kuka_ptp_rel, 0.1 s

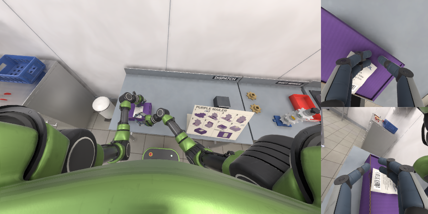R joints -36 2 79 55 -77 -20, 381 215 153, 21 94 -28, 82 -1 58, 18, tips 0 -18 145, 12 16 146, -12 17 147. L joints 8 1 90 41 -69 102, 538 209 99, 18 -1 -98, 50 -86 10, 14, tips 0 16 146, 12 -15 146, -12 -15 146. Torso joints 777. Base. Camera 93 2 962, 44 3 -90, 7 -100 0

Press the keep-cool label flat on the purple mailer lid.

R: PTP_REL {A1 0.00, A2 -0.04, A3 0.06, A4 0.00, A5 0.00, A6 0.00}
R: GRIP(18.5)
L: PTP_REL {A1 -0.05, A2 -0.18, A3 1.09, A4 -0.24, A5 -0.64, A6 0.67}
L: GRIP(30.9)
